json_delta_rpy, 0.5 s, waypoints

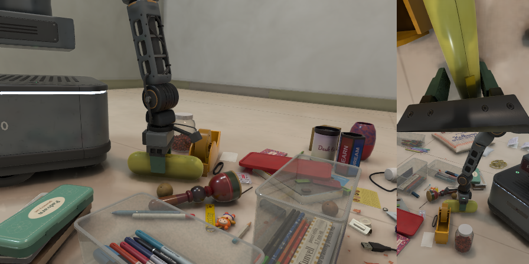R 369 -287 43, 5 7 -100, -57 -81 -9, 53. Camera 130 -930 311, 47 85 -25, 88 -47 5

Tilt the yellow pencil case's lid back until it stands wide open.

{"arm": {"position": {"x": 1.0, "y": 0.2, "z": -10.3}, "rotation": {"roll": 0.0, "pitch": -0.1, "yaw": 0.0}}}
